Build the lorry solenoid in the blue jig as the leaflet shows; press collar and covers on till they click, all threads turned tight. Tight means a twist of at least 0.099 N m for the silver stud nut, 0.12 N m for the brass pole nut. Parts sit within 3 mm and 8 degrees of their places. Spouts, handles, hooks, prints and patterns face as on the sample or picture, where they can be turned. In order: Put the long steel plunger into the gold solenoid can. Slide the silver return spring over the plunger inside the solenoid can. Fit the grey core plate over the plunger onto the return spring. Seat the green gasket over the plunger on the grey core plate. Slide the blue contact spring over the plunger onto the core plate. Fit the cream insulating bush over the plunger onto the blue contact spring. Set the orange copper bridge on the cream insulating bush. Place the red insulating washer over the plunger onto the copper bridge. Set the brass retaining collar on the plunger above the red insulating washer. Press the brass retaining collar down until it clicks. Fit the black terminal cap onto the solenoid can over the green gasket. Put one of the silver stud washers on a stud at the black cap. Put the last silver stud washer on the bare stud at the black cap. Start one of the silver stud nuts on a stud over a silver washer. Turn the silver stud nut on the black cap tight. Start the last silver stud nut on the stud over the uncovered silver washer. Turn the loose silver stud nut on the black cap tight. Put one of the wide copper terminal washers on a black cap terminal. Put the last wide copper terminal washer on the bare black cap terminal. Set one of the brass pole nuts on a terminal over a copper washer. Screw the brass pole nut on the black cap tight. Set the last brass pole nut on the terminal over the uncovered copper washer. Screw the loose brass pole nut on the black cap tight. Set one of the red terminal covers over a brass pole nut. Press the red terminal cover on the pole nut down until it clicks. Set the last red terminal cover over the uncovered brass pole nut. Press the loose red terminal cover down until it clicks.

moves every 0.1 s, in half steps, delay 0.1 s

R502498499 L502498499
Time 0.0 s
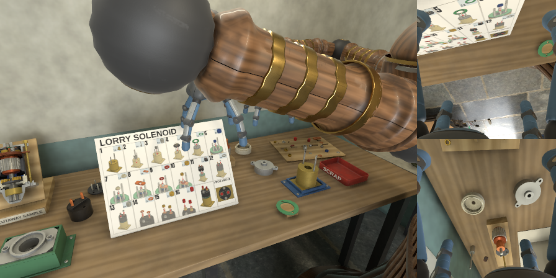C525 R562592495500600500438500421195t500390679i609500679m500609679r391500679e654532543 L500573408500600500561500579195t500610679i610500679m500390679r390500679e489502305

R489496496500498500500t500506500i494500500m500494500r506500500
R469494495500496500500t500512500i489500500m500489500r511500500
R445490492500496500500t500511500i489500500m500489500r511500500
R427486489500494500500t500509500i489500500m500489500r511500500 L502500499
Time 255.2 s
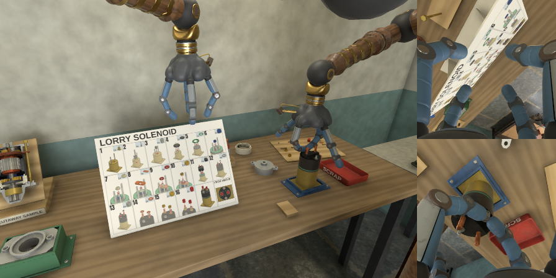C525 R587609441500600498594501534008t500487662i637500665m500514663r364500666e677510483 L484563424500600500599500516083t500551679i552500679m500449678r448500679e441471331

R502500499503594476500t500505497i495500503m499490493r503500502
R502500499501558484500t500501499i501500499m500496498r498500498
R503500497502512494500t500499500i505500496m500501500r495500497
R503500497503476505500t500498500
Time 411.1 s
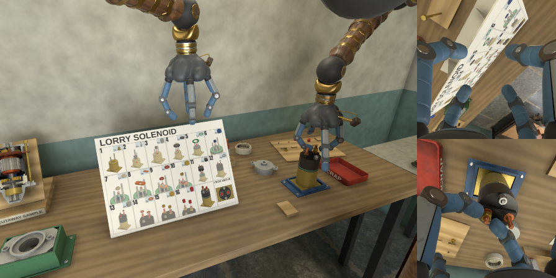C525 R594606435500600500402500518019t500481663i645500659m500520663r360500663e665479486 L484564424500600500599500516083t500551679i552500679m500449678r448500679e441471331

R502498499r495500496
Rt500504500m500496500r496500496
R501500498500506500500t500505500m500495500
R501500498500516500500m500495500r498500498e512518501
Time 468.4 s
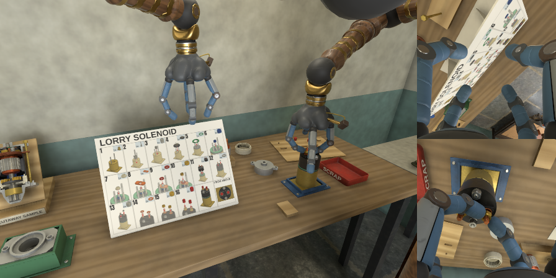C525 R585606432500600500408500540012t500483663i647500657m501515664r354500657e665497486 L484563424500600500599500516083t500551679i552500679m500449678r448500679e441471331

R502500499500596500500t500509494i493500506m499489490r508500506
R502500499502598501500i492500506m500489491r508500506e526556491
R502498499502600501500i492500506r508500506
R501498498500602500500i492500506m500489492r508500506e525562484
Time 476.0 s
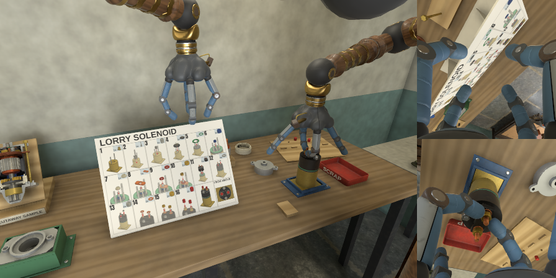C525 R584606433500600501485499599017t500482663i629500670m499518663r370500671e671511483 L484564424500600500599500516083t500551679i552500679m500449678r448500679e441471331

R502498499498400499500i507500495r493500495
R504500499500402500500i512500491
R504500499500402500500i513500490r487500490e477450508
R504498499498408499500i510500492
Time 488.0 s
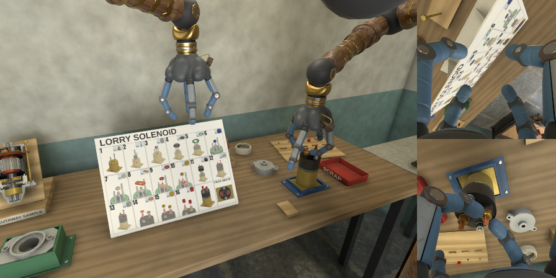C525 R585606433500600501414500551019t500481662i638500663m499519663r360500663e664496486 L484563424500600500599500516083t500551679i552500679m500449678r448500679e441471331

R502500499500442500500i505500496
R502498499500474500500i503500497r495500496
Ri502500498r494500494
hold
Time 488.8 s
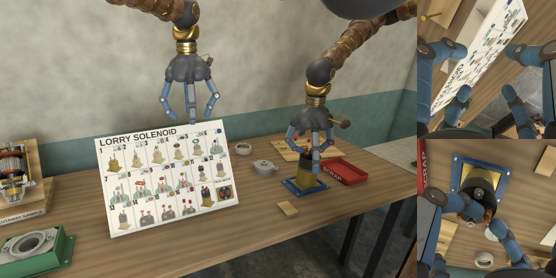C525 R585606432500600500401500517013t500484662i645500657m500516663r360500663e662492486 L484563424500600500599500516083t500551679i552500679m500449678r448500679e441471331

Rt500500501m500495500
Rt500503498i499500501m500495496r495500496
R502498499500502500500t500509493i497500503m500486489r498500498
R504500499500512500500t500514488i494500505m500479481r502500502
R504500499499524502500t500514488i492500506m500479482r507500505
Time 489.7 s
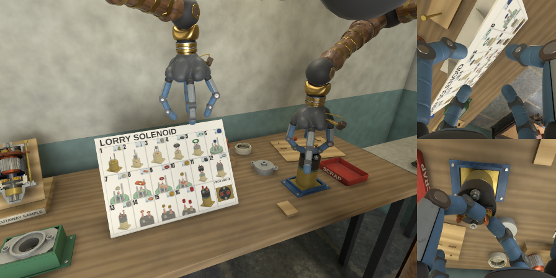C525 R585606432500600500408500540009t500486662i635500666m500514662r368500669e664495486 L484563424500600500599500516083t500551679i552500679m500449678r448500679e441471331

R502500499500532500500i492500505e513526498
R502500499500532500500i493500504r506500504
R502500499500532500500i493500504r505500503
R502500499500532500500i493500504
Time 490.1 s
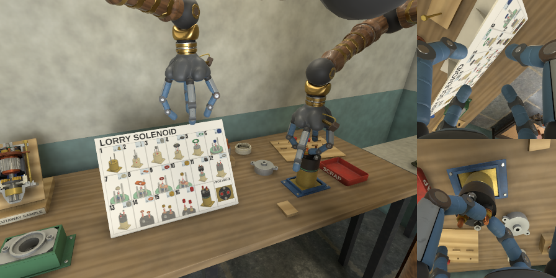C525 R585606433500600500421500561009t500486662i625500672m501514662r375500673e666500486 L484563424500600500599500516083t500551679i552500679m500449678r448500679e441471331

R502500499499532502500t500515488r501500500
R502500499499532502500i495500503r501500500
R502500499500532500500i495500503m498478481r501500500
R501500496500532500500r503500501
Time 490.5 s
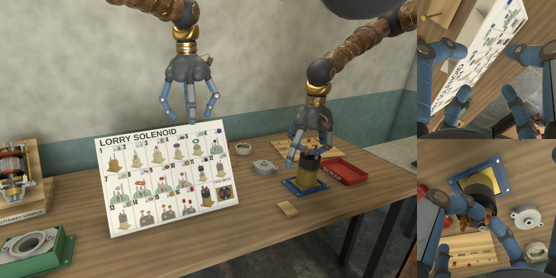C525 R585606433500600500438500578009t500485663i619500675m502514663r379500675e669503485 L484563424500600500599500516083t500551679i552500679m500449678r448500679e441471331

R501500496500532500500
R501500498500532500500r504500502
R501500498500524500500
Rt500515488m496478482r503500501
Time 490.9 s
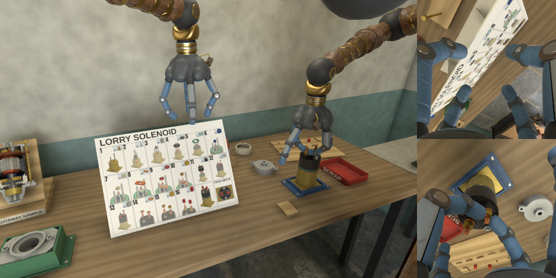C525 R585606433500600500457501590010t500485663i616500677m504515663r382500676e670506484 L484563424500600500599500516083t500551679i552500679m500449678r448500679e441471331

Rt500507494m497489492r501500500
Rt500500499m499500500r498500499
Rt500499500m499501500
Rt500498500m500502500
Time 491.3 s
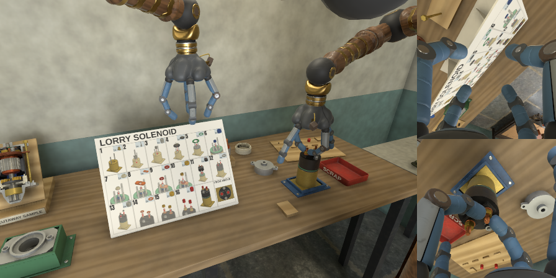C525 R585606433500600500459500591011t500484663i616500677m504515663r383500676e670506484 L484564424500600500599500516083t500551679i552500679m500449678r448500679e441471331

Rt500497500m500503500
Rt500496500m500504500
hold
Rt500499500i510500495m499502500r491500495
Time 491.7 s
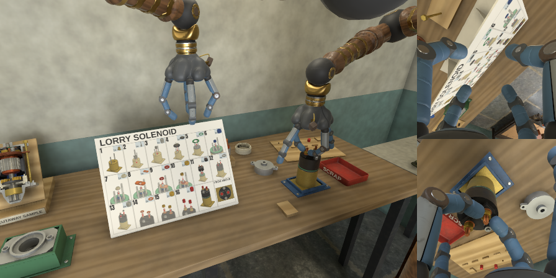C525 R585606433500600500459500591017t500481663i616500677m504518663r382500676e670506484 L484564424500600500599500516083t500551679i552500679m500449678r448500679e441471331

Ri517500491m498501500r483500490
Ri521500487m497501500r483500490
Ri516500489r484500489
Ri514500490r488500490
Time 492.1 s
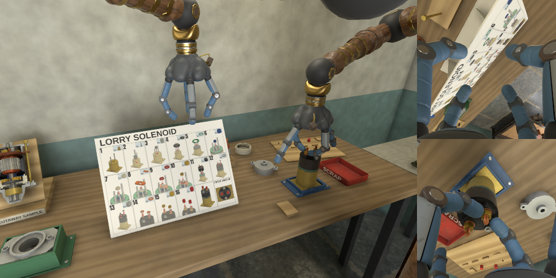C525 R585606433500600500459500591019t500480663i633500667m501519663r366500667e670506484 L484563424500600500599500516083t500551679i552500679m500449678r448500679e441471331

Rt500499500i510500492m499501500r491500492
R502498499r494500495
R502494499
R502482499t500499500m500501500e502496501
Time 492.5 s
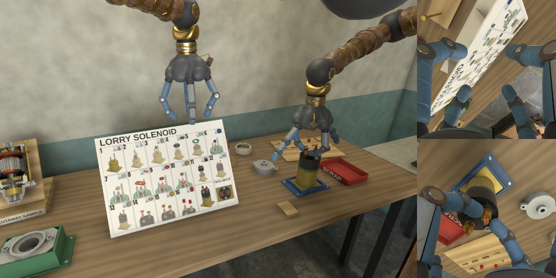C525 R585606433500600500459500591021t500480663i645500658m500520663r355500658e670506484 L484563424500600500599500516083t500551679i552500679m500449678r448500679e441471331

R502470499e504490501
R505456506
R507442519m500501500
R516454546t500499500
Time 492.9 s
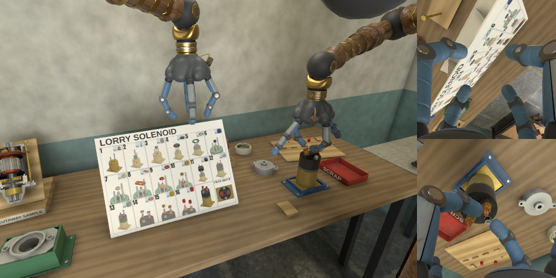C525 R585598434500600500459500591023t500479663i645500658m500521663r354500658e672500485 L484563424500600500599500516083t500551679i552500679m500449678r448500679e441471331

R526482584m500501500
R531510607e573486494
R532528611500498500500
R533536609
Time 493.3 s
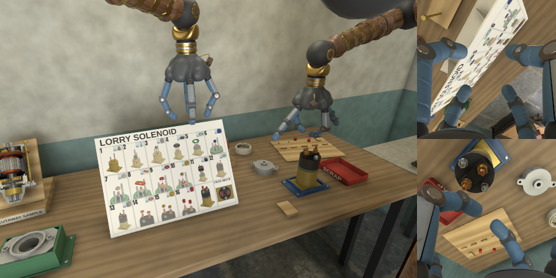C525 R590596452500600499459501591024t500478663i645500658m500522663r354500658e686496484 L484564424500600500599500516083t500551679i552500679m500449678r448500679e441471331

R531538609502498501500
R531538609
R530540606502498501500e529516492
R531540607
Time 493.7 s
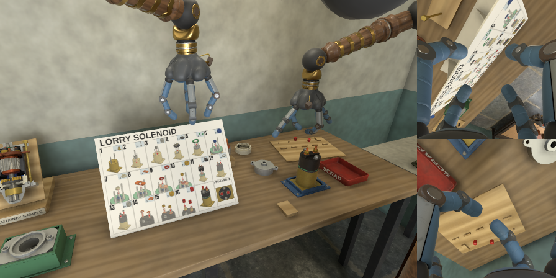C525 R596605477500600499457501590024t500478663i645500658m500522663r354500658e694497482 L484563424500600500599500516083t500551679i552500679m500449678r448500679e441471331

R531540607
R531538609502498501500
R531540607
R530540606
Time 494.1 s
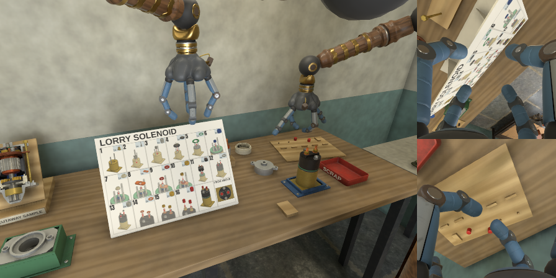C525 R603614501500600499456501590024t500478663i645500658m500522663r354500658e695501481 L484563424500600500599500516083t500551679i552500679m500449678r448500679e441471331

R530542605
R528542591504498501500
R523540573
R515534550
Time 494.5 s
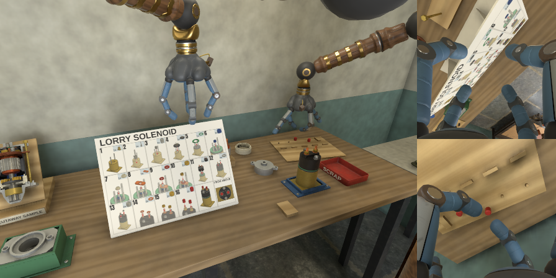C525 R608623522500600499455501589024t500478663i645500658m500522663r354500658e692507481 L484564424500600500599500516083t500551679i552500679m500449678r448500679e441471331

R507530527
R503520511
R501508502
hold
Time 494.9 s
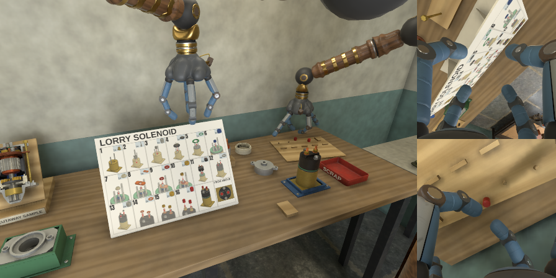C525 R610629529500600500455500589024t500478663i645500658m500522663r354500658e690510481 L484563424500600500599500516083t500551679i552500679m500449678r448500679e441471331

hold
R503500497
R502512499
R502526499
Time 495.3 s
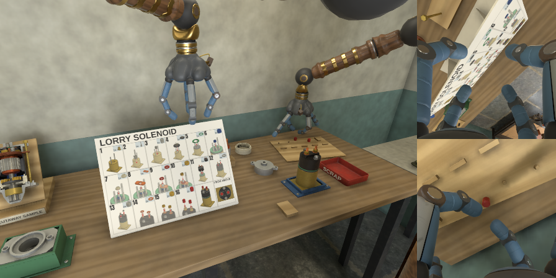C525 R610629529500600500455500589024t500478663i645500658m500522663r354500658e690511481 L484563424500600500599500516083t500551679i552500679m500449678r448500679e441471331

R501536496e483536495
R501538498500500500500
R502530499
R504520499
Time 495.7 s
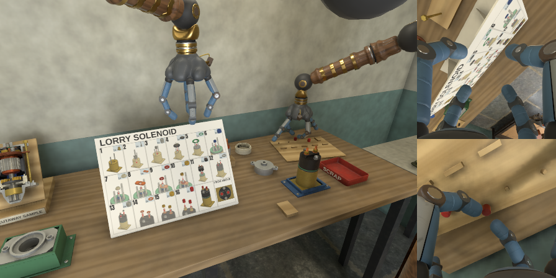C525 R610637528500600500455500589024t500478663i645500658m500522663r354500658e687516480 L484563424500600500599500516083t500551679i552500679m500449678r448500679e441471331

R502512499
R501506498
hold
hold
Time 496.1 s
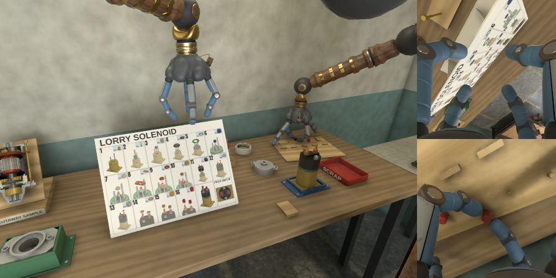C525 R610640528500600500455500589024t500478663i645500658m500522663r354500658e687517480 L484563424500600500599500516083t500551679i552500679m500449678r448500679e441471331

Rt500503500m500497500
Rt500505500m500495500
Rt500505500m500495500
Rt500505500m500495500
Rt500505500m500495500
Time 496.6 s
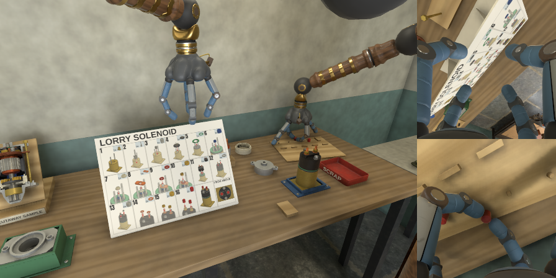C525 R610640528500600500455500589015t500483663i645500658m500518663r354500658e687517480 L484563424500600500599500516083t500551679i552500679m500449678r448500679e441471331

R502500499t500505500m500495500
Rt500501499m500498498
Rt500502497i496500503m500495495r504500504
Rt500504496i492500506m500492493r508500506
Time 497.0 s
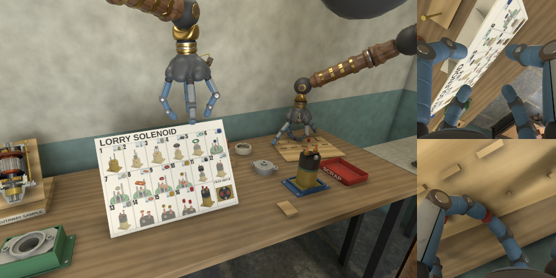C525 R610640528500600500455500589011t500485664i645500658m500516664r354500658e687518480 L484563424500600500599500516083t500551679i552500679m500449678r448500679e441471331

Rt500504496i492500506
R502496499t500505496i492500506r508500506
R502492499t500505497i492500506m500493496r508500506
R502486499i492500505r508500505
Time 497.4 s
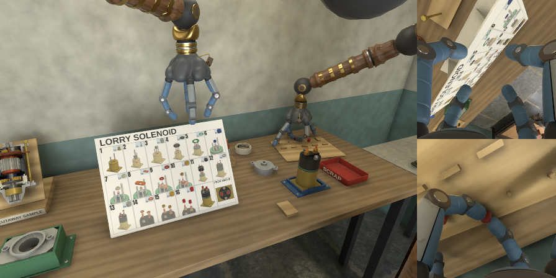C525 R610640528500600500455500589010t500485662i636500665m500515662r363500665e687517480 L484564424500600500599500516083t500551679i552500679m500449678r448500679e441471331

R502478499i492500505r508500505
R502472499i492500505r508500505
R501468498i492500505r508500505
R502466499i492500504r509500505
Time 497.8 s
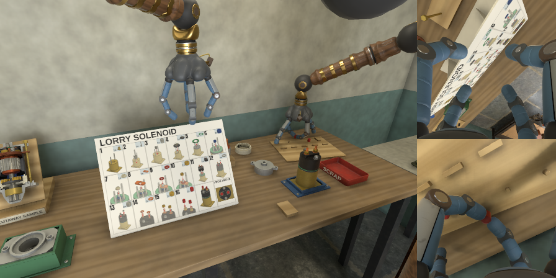C525 R610635528500600500455500589010t500486662i627500671m500515662r373500671e689514480 L484563424500600500599500516083t500551679i552500679m500449678r448500679e441471331

R502478499i491500504r509500504
hold
Ri495500503r504500502
hold
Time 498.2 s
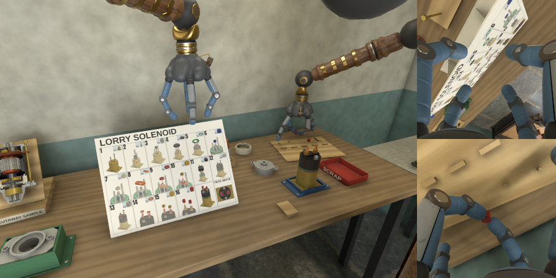C525 R610631528500600500455500589010t500486662i617500676m500515662r383500676e690512481 L484563424500600500599500516083t500551679i552500679m500449678r448500679e441471331

R501496496
R500484485
R498470472
R494460450500502500500
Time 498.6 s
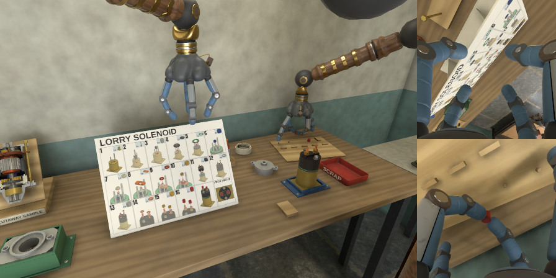C525 R609629527500600500455500589010t500486662i615500677m500515662r384500677e691510481 L484564424500600500599500516083t500551679i552500679m500449678r448500679e441471331

R490456428
R487452409500504500500
R484448396498504499500e519476499
R484448391498504499500
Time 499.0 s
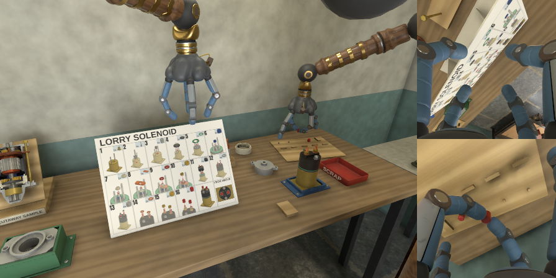C525 R607620510500600501457499590010t500486662i615500677m500515662r384500677e697502481 L484563424500600500599500516083t500551679i552500679m500449678r448500679e441471331

R482450391498504501500
R482450389498506501500
R482450389
R482450389498504499500
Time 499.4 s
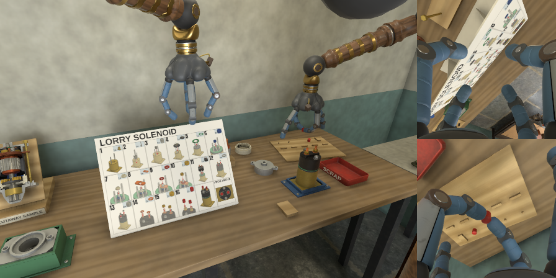C525 R602609486500600501461499592010t500486662i615500677m500515662r384500677e699497481 L484563424500600500599500516083t500551679i552500679m500449678r448500679e441471331

R482450389498504499500e484492506
R482452389498504499500
R482452389498504499500
R484454389498504499500
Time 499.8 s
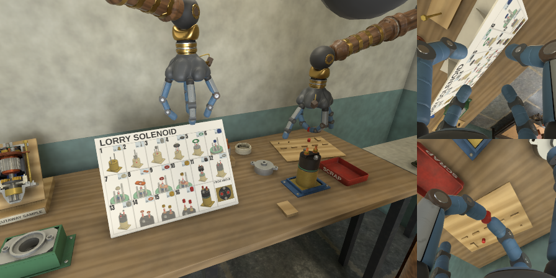C525 R598598462500600501464499593010t500486662i615500677m500515662r384500677e694494483 L484563424500600500599500516083t500551679i552500679m500449678r448500679e441471331

R483458393498504499500
R486468404498504499500e454508509
R488480419e458518507
R494502450e472518504
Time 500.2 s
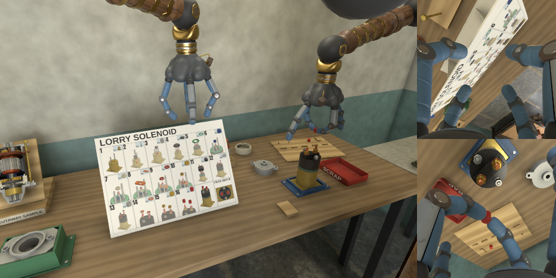C525 R595590440500600501467499594010t500486662i615500677m500515662r384500677e684495485 L484564423500600500599500516083t500551679i552500679m500449678r448500679e441471331

R498518477e485516502
R503516490
hold
R502500499
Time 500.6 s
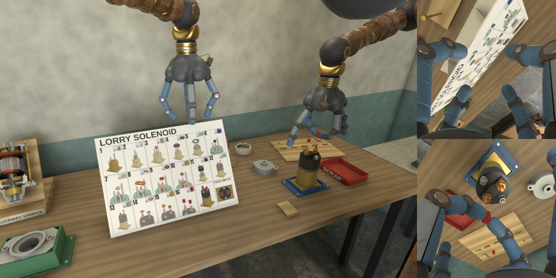C525 R594592435500600500467500594010t500486662i615500677m500515662r384500677e682497485 L484563424500600500599500516083t500551679i552500679m500449678r448500679e441471331

hold
hold
hold
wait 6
R502514499
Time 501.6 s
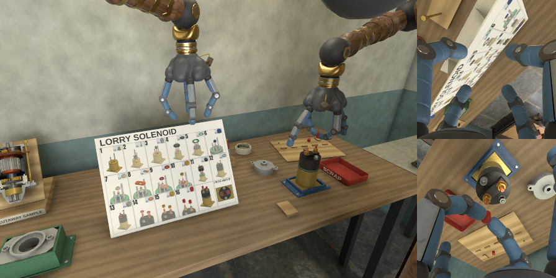C525 R594592435500600500466500594010t500486662i615500677m500515662r384500677e682497485 L484563424500600500599500516083t500551679i552500679m500449678r448500679e441471331

R501528498
R501530496
R501524496
R502518499
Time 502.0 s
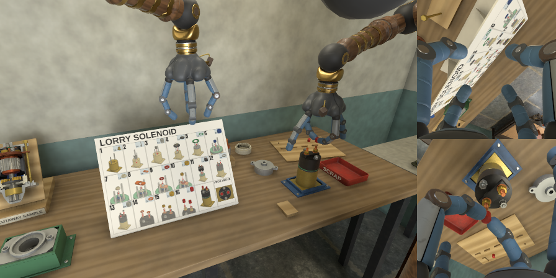C525 R593598435500600500466500594010t500486662i615500677m500515662r384500677e681501484 L484563424500600500599500516083t500551679i552500679m500449678r448500679e441471331

R502510499
R502506499
R502504499
R504504499
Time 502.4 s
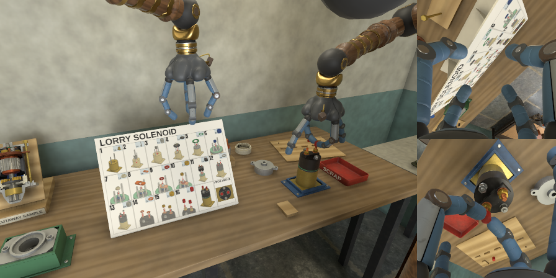C525 R593600435500600500466500594010t500486662i615500677m500515662r384500677e681502484 L484563424500600500599500516083t500551679i552500679m500449678r448500679e441471331

R504504499
R502508499
R502510499
R502508499
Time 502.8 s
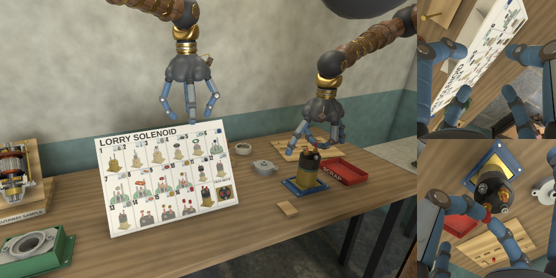C525 R593602435500600500466500594010t500486662i615500677m500515662r384500677e681503484 L484563424500600500599500516083t500551679i552500679m500449678r448500679e441471331

R502506499
hold
hold
hold
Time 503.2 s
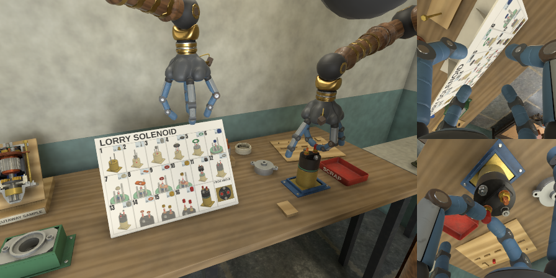C525 R594603435500600500466500594010t500486662i615500677m500515662r384500677e681503484 L484563424500600500599500516083t500551679i552500679m500449678r448500679e441471331

Rt500502498m500496498
Rt500501500m500499500
Rt500499500m500501500
Rt500498500m500502500
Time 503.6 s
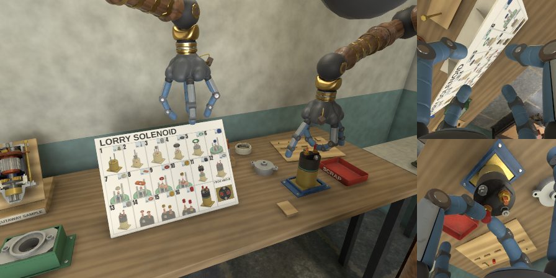C525 R594603435500600500466500594012t500485663i615500677m500516663r384500677e681503484 L484563424500600500599500516083t500551679i552500679m500449678r448500679e441471331

Rt500497499m500502499
Rt500497500m500503500
hold
Rt500498500i512500494r489500494
R502494499t500499500i517500491r483500491
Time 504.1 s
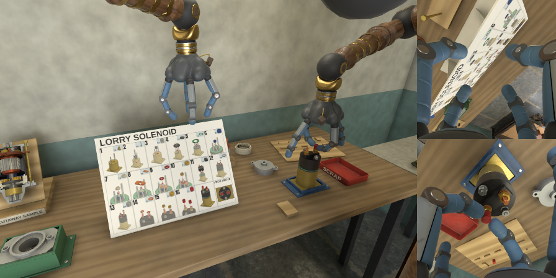C525 R594603435500600500466500594018t500482663i615500677m500519663r384500677e681503484 L484564424500600500599500516083t500551679i552500679m500449678r448500679e441471331

R502488499i521500487r483500490
R502482499i516500489r484500489
R503480497i514500489r486500489
R502484499t500505501i511500492m500495500r488500491
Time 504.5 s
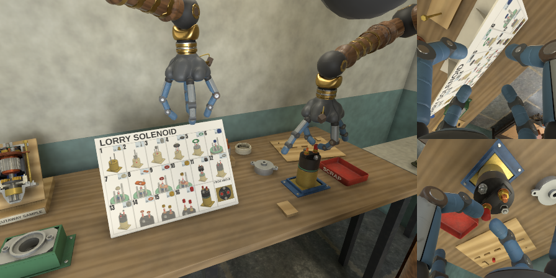C525 R593600435500600500466500594019t500481662i637500664m500520663r364500665e681501484 L484563424500600500599500516083t500551679i552500679m500449678r448500679e441471331

R504490501e504502499
R504494501t500505500m500495500e504502499
Rt500506499m500494499e502504499
R502502499t500506500m500494500
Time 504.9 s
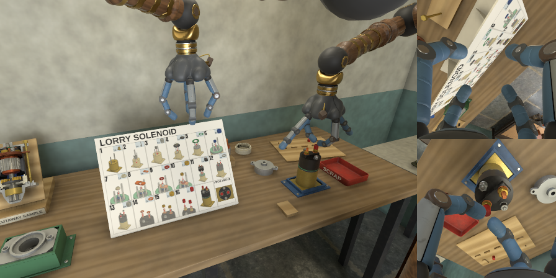C525 R594598435500600500466500594009t500486663i646500657m500515663r354500657e681501484 L484563424500600500599500516083t500551679i552500679m500449678r448500679e441471331

R502508499t500505500m500495500
R502508499t500505500m500495500
R502508499t500501499m500497498
R502508499t500505496i495500504m500492494r503500502
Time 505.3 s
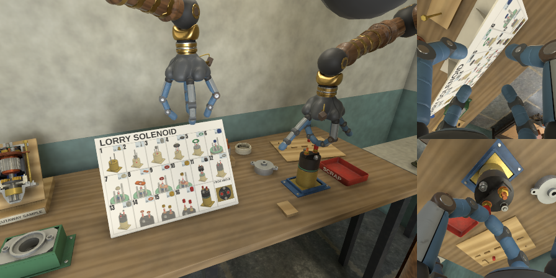C525 R594600435500600500466500594000t500493663i646500657m500509663r354500658e681502484 L484563424500600500599500516083t500551679i552500679m500449678r448500679e441471331

R502512499t500509493i493500506m500486489r506500505
R502514499t500512491i492500506m500482485r508500507
R502516499i492500506r508500506
R504518499i492500506r508500506
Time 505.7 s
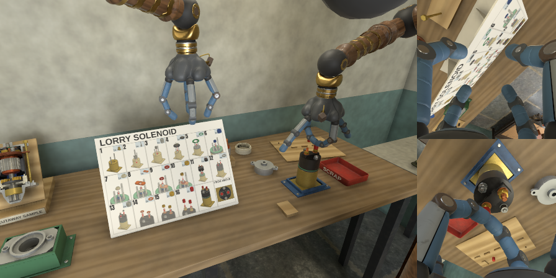C525 R593600435500600500466500594000t500494660i639500663m500508660r360500663e681503484 L484563423500600500599500516083t500551679i552500679m500449678r448500679e441471331

R504522499i492500505m500482487r508500506
R504522499i492500505r508500505
Ri492500505r508500505
Ri492500505r506500504
